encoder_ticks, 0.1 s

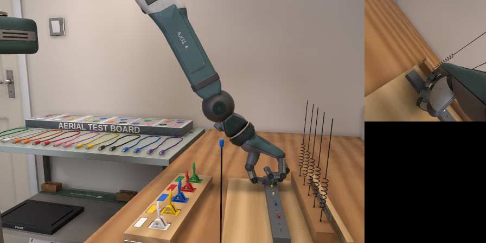R joints 68 86 66 -13 -3, 321 -613 19, -1 -7 -100, 41 -91 6, 4, tips 18 33 106, 18 61 108, 6 43 74. Torso joints 866. Base. Camera -522 -756 342, 90 40 -19, 40 -92 -1
2823,3026,2800,1905,2013,4,18,33,106,18,61,108,6,43,74,866,0,0,2048

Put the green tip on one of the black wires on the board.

2827,3022,2806,1903,2011,4,17,33,106,18,61,108,7,43,74,865,0,0,2048
